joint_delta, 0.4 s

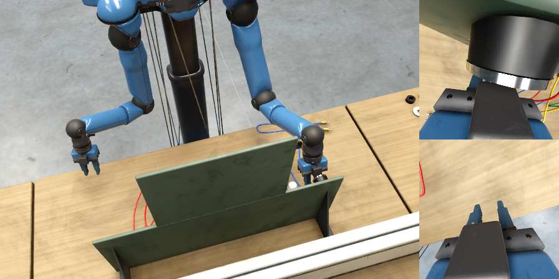R joints 59 -4 122 12 -107 -44, 298 -491 132, 25 -5 -97, -18 -98 0, 37. L joints 13 24 93 5 -96 -12, 629 327 185, 36 0 -93, 0 -100 0, 26. Torso joints 833. Base. Camera 1206 -141 1473, -56 10 -82, 25 97 -6

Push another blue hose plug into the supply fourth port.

L500498509500493501500 B500500500
